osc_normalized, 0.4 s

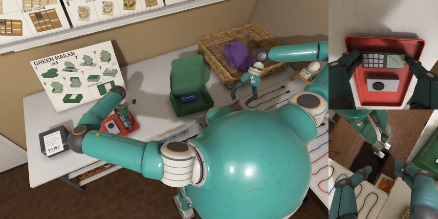R 286 -262 146, -32 37 -87, 81 58 -5, 51, tips 0 -35 146, 12 34 146, -12 33 146. L 464 332 21, -1 1 -100, -98 -21 1, 104, tips 0 61 146, 12 -59 147, -12 -59 147. Base. Camera -119 346 936, 52 -22 -83, -37 -93 2

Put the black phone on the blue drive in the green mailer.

[0.000, 0.000, 0.000, 0.000, 0.000, 0.000, 0.19, 0.000, 0.000, 0.000, 0.000, 0.000, 0.000, 0.000, 0.000, 0.000, 0.000, 0.000, 0.000, 0.000, 0.000, 0.000, -0.49, 0.000, -0.043, -0.001, 0.000, 0.025, -0.001, 0.000, 0.030, 0.000, 0.000, 0.000, 0.000]
